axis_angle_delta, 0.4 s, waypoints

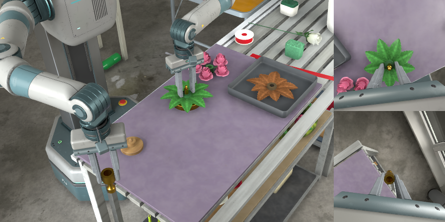R 765 -416 205, -1 0 -100, -56 -83 1, 35. L 539 93 60, 0 0 -100, -28 -96 0, 40. Base. Camera 1451 -761 1086, -58 47 -67, 68 73 -7

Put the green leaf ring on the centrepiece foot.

right position: 0.0 0.0 0.1; rotation: 0.03 -0.04 1.00 0.3; gripper: 0.0
left position: -0.6 2.0 5.2; rotation: -0.09 -0.20 0.98 0.4; gripper: 3.4
base: 0.0 0.0 0.0
